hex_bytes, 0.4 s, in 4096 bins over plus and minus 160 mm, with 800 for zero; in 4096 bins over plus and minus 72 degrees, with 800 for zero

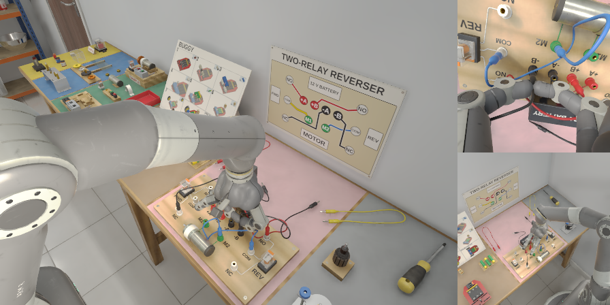R 8 638 455, 0 100 0, -80 0 60, 0, tips 0 -13 158, 30 118 162, 0 9 160, -30 118 162. Base. Camera 1553, -2 66 75, 100 3 0

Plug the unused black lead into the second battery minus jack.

7F87FA7CA800800800FFF8008008008007EA8108008008008007E6815800800800
